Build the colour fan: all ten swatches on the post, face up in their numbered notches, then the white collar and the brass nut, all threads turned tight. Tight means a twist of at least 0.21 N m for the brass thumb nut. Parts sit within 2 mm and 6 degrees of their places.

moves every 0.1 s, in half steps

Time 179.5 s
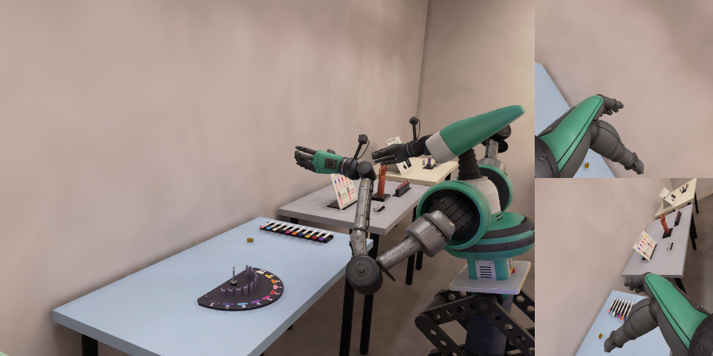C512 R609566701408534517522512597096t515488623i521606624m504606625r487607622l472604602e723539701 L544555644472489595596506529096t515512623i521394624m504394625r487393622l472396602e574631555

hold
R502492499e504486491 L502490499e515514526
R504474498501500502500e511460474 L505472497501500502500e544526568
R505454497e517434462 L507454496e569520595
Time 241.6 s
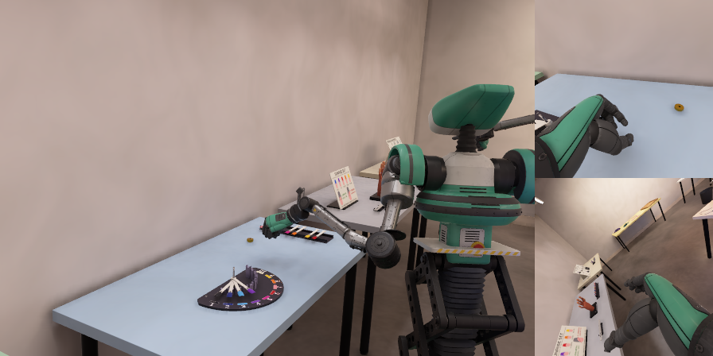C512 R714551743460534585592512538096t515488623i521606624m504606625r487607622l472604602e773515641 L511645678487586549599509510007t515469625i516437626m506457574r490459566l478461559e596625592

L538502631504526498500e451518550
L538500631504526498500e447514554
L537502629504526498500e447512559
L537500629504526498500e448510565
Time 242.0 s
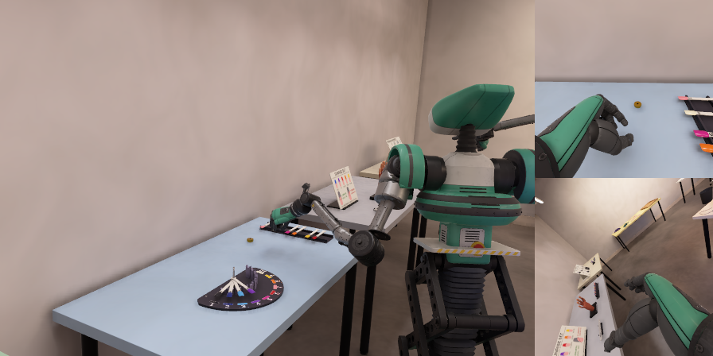C512 R714551743460534585592512538096t515488623i521606624m504606625r487607622l472604602e773515641 L519645705498585552599507492007t515469625i516437626m506457574r490459566l478461559e586628603

L537500629504526498500e449508571
L537502629505526497500e452504576
L535506630505524497500e456502581
L535514630505524497500e461498585
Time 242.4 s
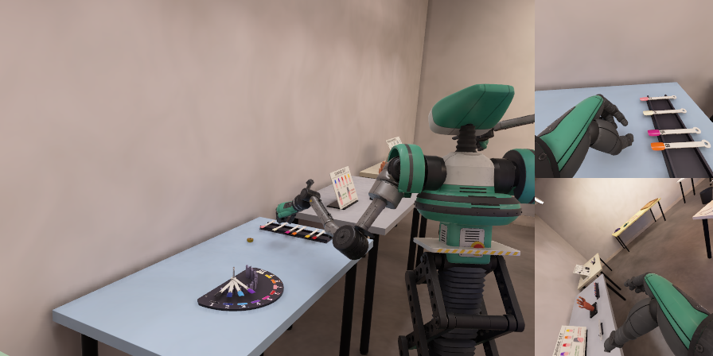C512 R714551743460534585592512538096t515488623i521606624m504606625r487607622l472604602e773515641 L528646732508584554597506475007t515469625i516437626m506457574r490459566l478461559e576629619

L534526628504524498500
L532536620504524498500
L529540609504522498500
L524540587503518496500
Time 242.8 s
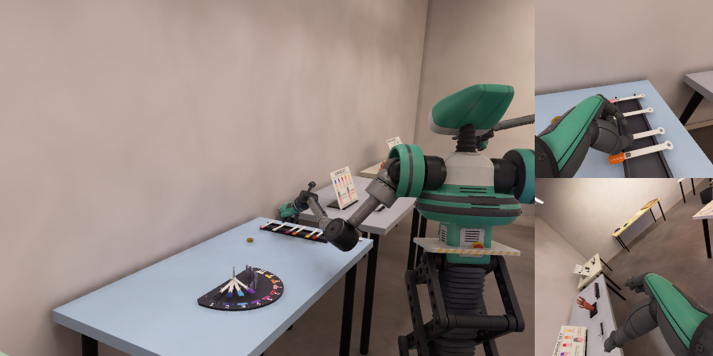C512 R714551743460534585592512538096t515488623i521606624m504606625r487607622l472604602e773515641 L535653756518583553591506459007t515469625i516437626m506457574r490459566l478461559e571629636

L516536562504512498500
L510526533
L504516512502502499500
L501508502
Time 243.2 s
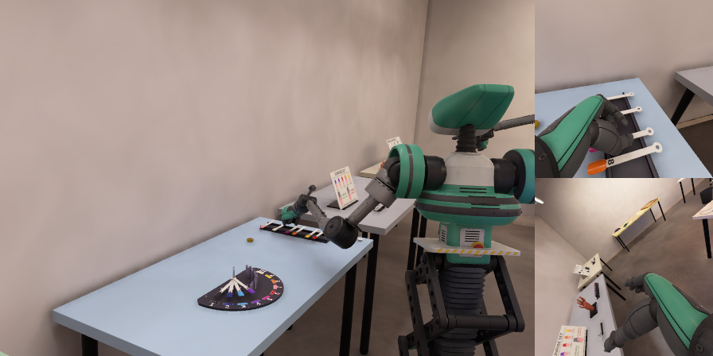C512 R714551743460534585592512538096t515488623i521606624m504606625r487607622l472604602e773515641 L537658762521582553589505455007t515469625i516437626m506457574r490459566l478461559e571629643

hold
hold
hold
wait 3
L504510498
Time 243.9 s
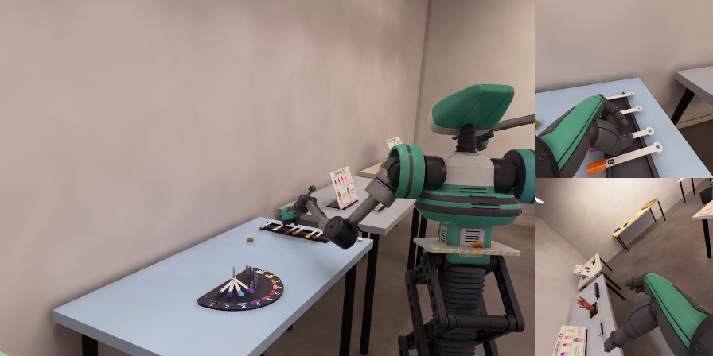C512 R714551743460534585592512538096t515488623i521606624m504606625r487607622l472604602e773515641 L537658762521582553589506455007t515469625i516437626m506457574r490459566l478461559e571629643

L508518498502502499500
L508524498
L504522498
L502518499
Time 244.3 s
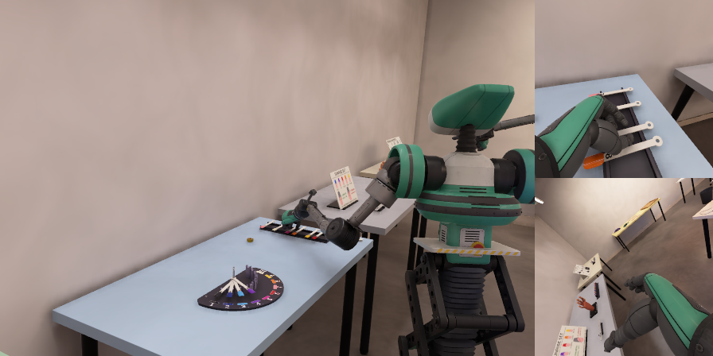C512 R714551743460534585592512538096t515488623i521606624m504606625r487607622l472604602e773515641 L538663762522582553589505455007t515469625i516437626m506457574r490459566l478461559e573630643

L500512500
hold
hold
hold
Lt500494500i501506500
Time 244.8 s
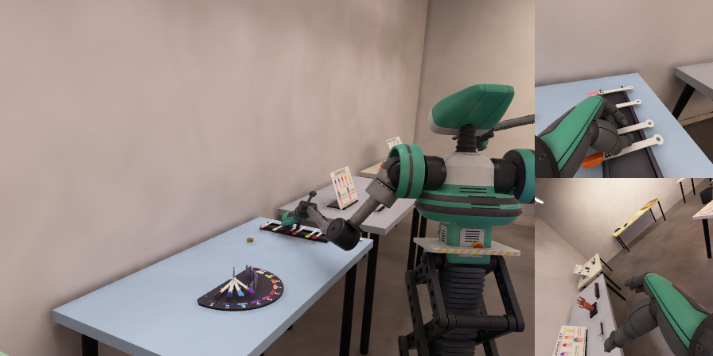C512 R714551743460534585592512538096t515488623i521606624m504606625r487607622l472604602e773515641 L538664762522582553589505455007t515469625i516438626m506457574r490459566l478461559e573630643

hold
Lt499494500i500506500
Lt500498499i500503499
Lt500496498i500505498m500500499r500500499l501500499
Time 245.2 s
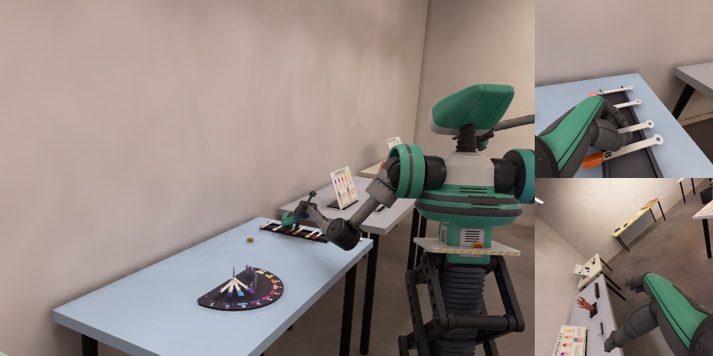C512 R714551743460534585592512538096t515488623i521606624m504606625r487607622l472604602e773515641 L538664762522582553589505455001t515465625i516442626m506457574r490459566l478461559e573630643

Lm500500497r500500498l501500498
Lt501494499i501505499r500500497
Lm500500497l500500498
hold
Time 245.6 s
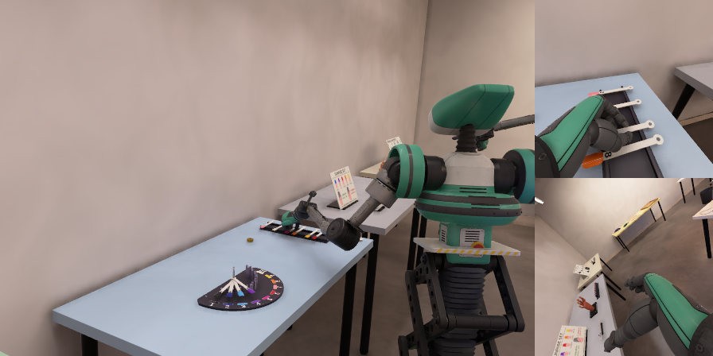C512 R714551743460534585592512538096t515488623i521606624m504606625r487607622l472604602e773515641 L538664762522582553589505455000t515464625i516442626m507456570r490459563l479461557e573630643

hold
hold
L496490488500498500500
L493476472500494500500
L487454444498486501500
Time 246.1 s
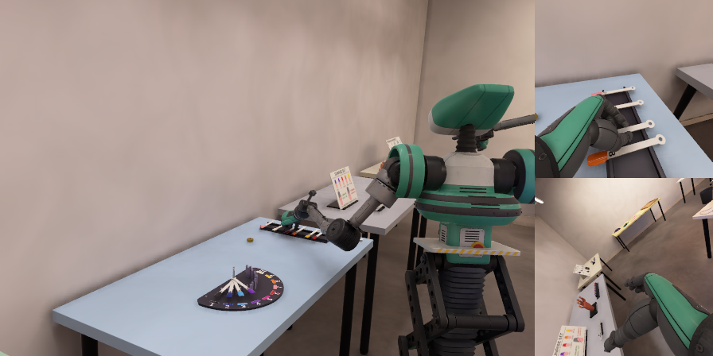C512 R714551743460534585592512538096t515488623i521606624m504606625r487607622l472604602e773515641 L537662759521582554590505456000t515464625i516442626m507456570r490459563l479461556e573630640

L480438418498480501500e501498436
L473428390499472498500e506498420
L467430373499468498500
L464448363498466501500
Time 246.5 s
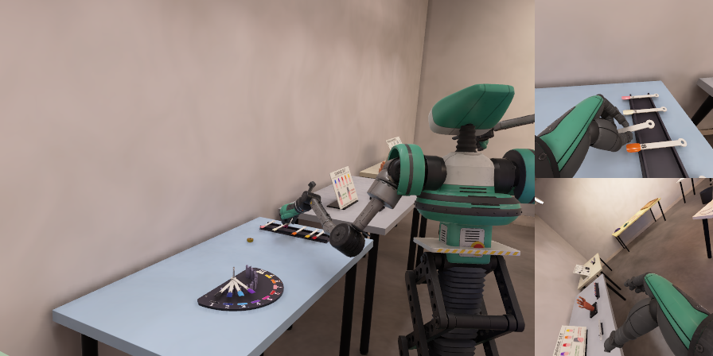C512 R714551743460534585592512538096t515488623i521606624m504606625r487607622l472604602e773515641 L531649739511582556596505474000t515464625i516442626m507456570r490459563l479461556e575631625

L463466362498466501500
L464486359498464501500e550502418
L461496358497464499500e555498423
L461500358497464499500e560494429
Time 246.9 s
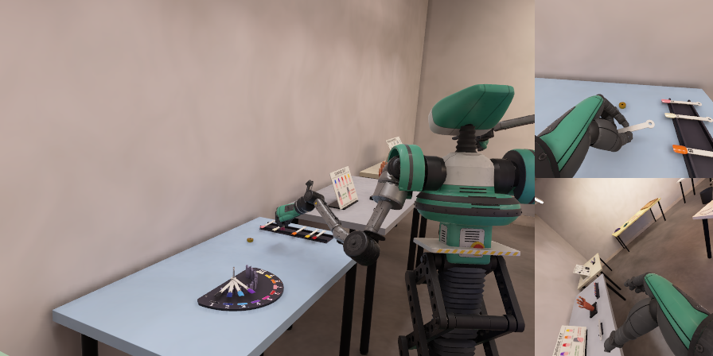C512 R714551743460534585592512538096t515488623i521606624m504606625r487607622l472604602e773515641 L523644710497582556600505498000t515464625i516442626m507456570r490459563l479461556e585631609

L461498358500464500500e562492437
L461500358498464501500e547472424
L462502360497464499500e524448411
L460498361497464499500e525446422
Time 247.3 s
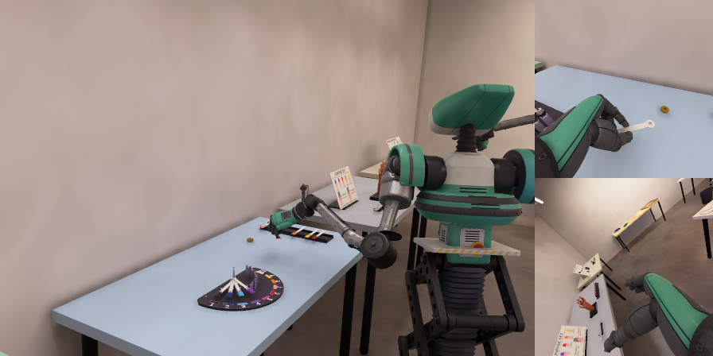C512 R714551743460534585592512538096t515488623i521606624m504606625r487607622l472604602e773515641 L514644682483583553597505523000t515464625i516442626m507456570r490459563l479461556e594625593

L459500359500464500500e542466447
L460498361500464500500e552482465
L462500360498464501500e545486475
L460498361498464501500e536486479
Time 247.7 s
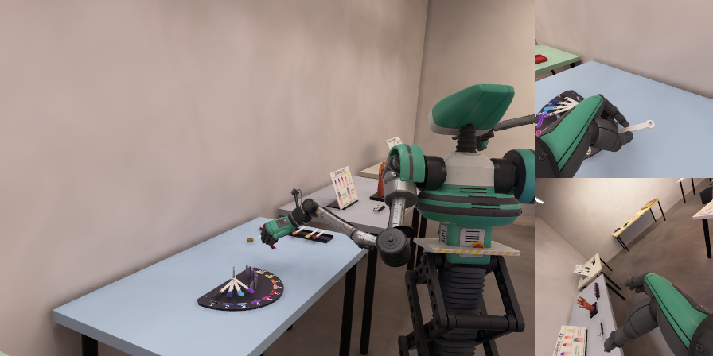C512 R714551743460534585592512538096t515488623i521606624m504606625r487607622l472604602e773515641 L505644653470583547588505547000t515464625i516442626m507456570r490459563l479461556e603620584

L460498361500464500500e532488484
L461498363499464498500e520488487
L462502364497464499500e511490490
L461504372498466501500e504492494
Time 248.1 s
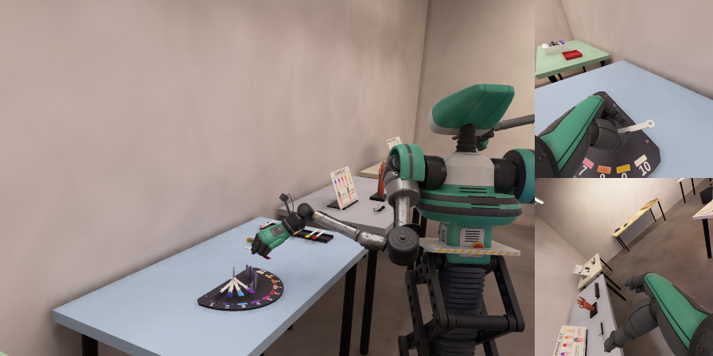C512 R714551743460534585592512538096t515488623i521606624m504606625r487607622l472604602e773515641 L497644624460584538574505567000t515464625i516442626m507456570r490459563l479461556e608617581

L465508383498468501500e501496497
L473512408500474500500e497498499
L482516435500482500500
L491512464500490500500
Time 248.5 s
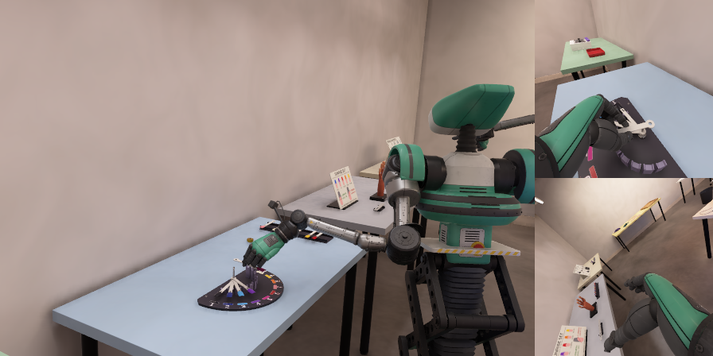C512 R714551743460534585592512538096t515488623i521606624m504606625r487607622l472604602e773515641 L491647604454584530561505579000t515464625i516442626m507456570r490459563l479461556e608616580

L495506487
hold
hold
L500500500498500501500
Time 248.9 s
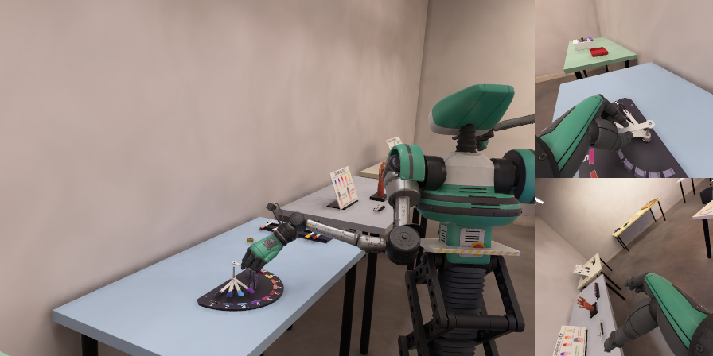C512 R714551743460534585592512538096t515488623i521606624m504606625r487607622l472604602e773515641 L490648602454584529559505580000t515464625i516442626m507456570r490459563l479461556e607617580

hold
hold
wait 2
L503508501500498500500
L503514501498494501500
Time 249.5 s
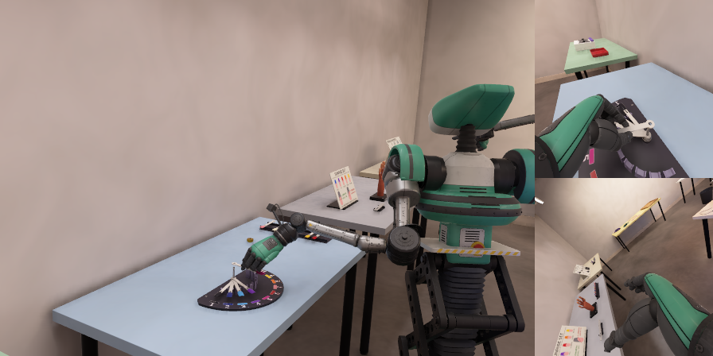C512 R714551743460534585592512538096t515488623i521606624m504606625r487607622l472604602e773515641 L490649602453584528559506581000t515464625i516442626m507456570r490459563l479461556e608617581

L503516501
L500512500
L499512498
L497510499
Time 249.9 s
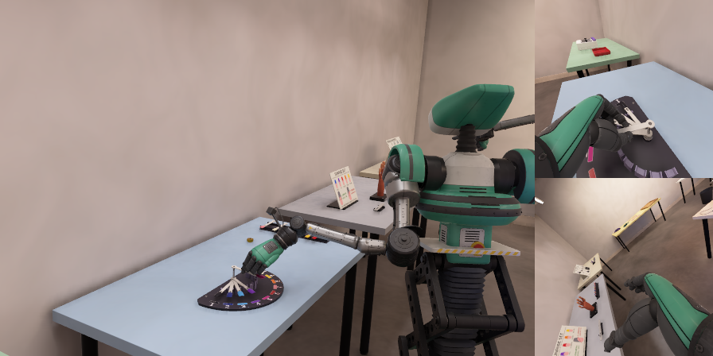C512 R714551743460534585592512538096t515488623i521606624m504606625r487607622l472604602e773515641 L490652602452584526557507582000t515464625i516442626m507456570r490459563l479461556e608619582

L497510499
L497510499
hold
L500502500
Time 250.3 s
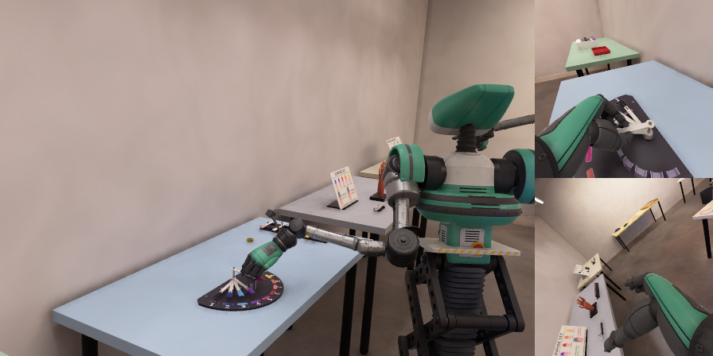C512 R714551743460534585592512538096t515488623i521606624m504606625r487607622l472604602e773515641 L490653602452584526557507582000t515464625i516442626m507456570r490459563l479461556e608620583

hold
hold
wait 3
L503510501497500504500
L503520501495500507500
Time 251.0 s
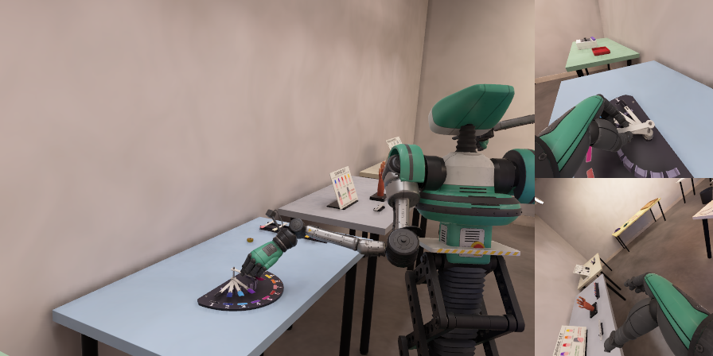C512 R714551743460534585592512538096t515488623i521606624m504606625r487607622l472604602e773515641 L490654602452584526557508582000t515464625i516442626m507456570r490459563l479461556e608620583

L503524501495498507500
L501522502496498505500
L501518502497500504500
L500514500t500496499i500504499r500500499
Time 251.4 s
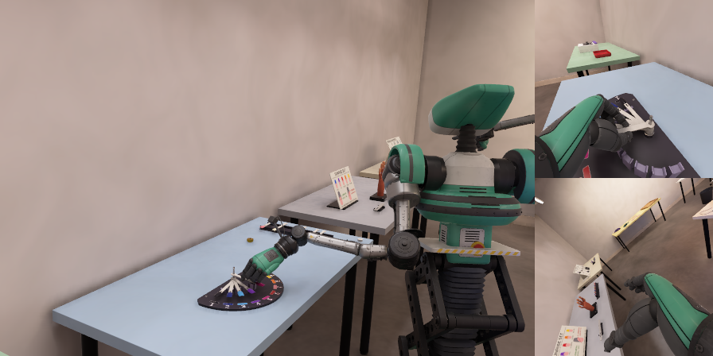C512 R714551743460534585592512538096t515488623i521606624m504606625r487607622l472604602e773515641 L490658602448582523556512582000t515464625i516442626m507456570r490459563l479461556e610623586

Lt500499500i500501500
Lt500501500i500499500r500500501
Lt500501500i500499500r500500501
Lt500502500i500498500
